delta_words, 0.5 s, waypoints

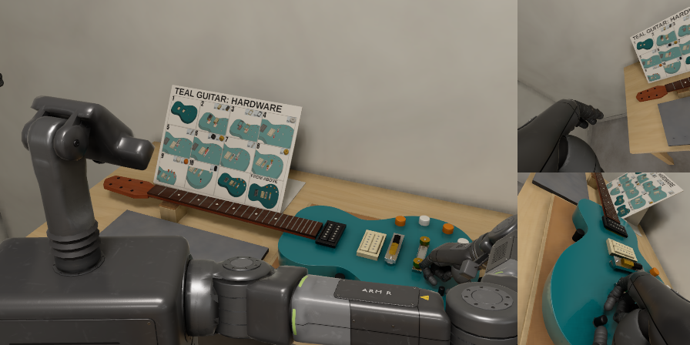R 355 759 794, -2 100 3, -58 -3 81, 12, tips 17 28 106, 17 66 108, 7 43 73, -10 40 64, -22 40 58. L -527 356 919, 1 100 1, -1 1 -100, 96, tips 15 12 123, 21 -106 124, 4 -106 125, -13 -107 122, -28 -104 102. Base. Camera 817, -1 51 86, 100 2 0

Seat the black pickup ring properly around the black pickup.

R right 1 up 22 tipaway 0 close 1t500500500i500500500m500501500r500500502l500500501 L right 0 tipnear 1 tipleft 1 B500500500
